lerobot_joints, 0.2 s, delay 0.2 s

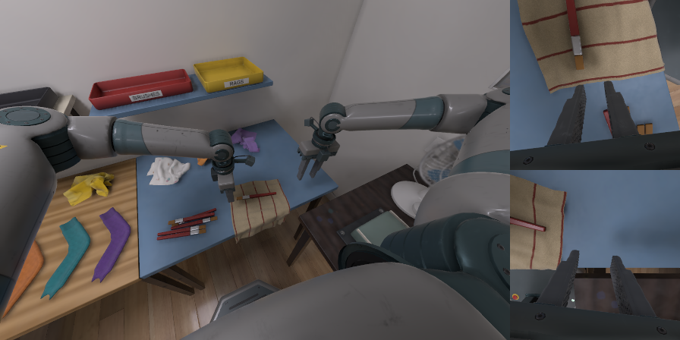R joints 99 75 -114 126 85 -73 59, 447 -390 112, 1 8 -100, -13 -99 -8, 46. L joints 92 4 -109 102 88 -70 -4, 497 -82 76, 1 -1 -100, -98 20 -1, 27. Torso joints 707. Base. Head -23 49. Camera 127 -33 649, 60 -25 -76, -38 -92 0
{"right_j1.pos": 99.3, "right_j2.pos": 74.6, "right_j3.pos": -113.5, "right_j4.pos": 126.3, "right_j5.pos": 85.3, "right_j6.pos": -73.0, "right_j7.pos": 59.0, "right_grip.pos": 36, "left_j1.pos": 92.3, "left_j2.pos": 4.3, "left_j3.pos": -109.4, "left_j4.pos": 101.8, "left_j5.pos": 87.6, "left_j6.pos": -70.4, "left_j7.pos": -3.9, "left_grip.pos": 21, "t1.pos": 707.4, "forward.pos": 0.0, "left.pos": 0.0, "turn_left.pos": 0.0, "pan.pos": -22.6, "tilt.pos": 49.2}

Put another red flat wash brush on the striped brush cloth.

{"right_j1.pos": 99.3, "right_j2.pos": 74.6, "right_j3.pos": -113.5, "right_j4.pos": 126.3, "right_j5.pos": 85.3, "right_j6.pos": -73.0, "right_j7.pos": 59.0, "right_grip.pos": 36, "left_j1.pos": 93.6, "left_j2.pos": 14.8, "left_j3.pos": -112.0, "left_j4.pos": 110.5, "left_j5.pos": 85.7, "left_j6.pos": -69.1, "left_j7.pos": -5.1, "left_grip.pos": 21, "t1.pos": 707.3, "forward.pos": 0.0, "left.pos": 0.0, "turn_left.pos": 0.0, "pan.pos": -22.6, "tilt.pos": 49.2}
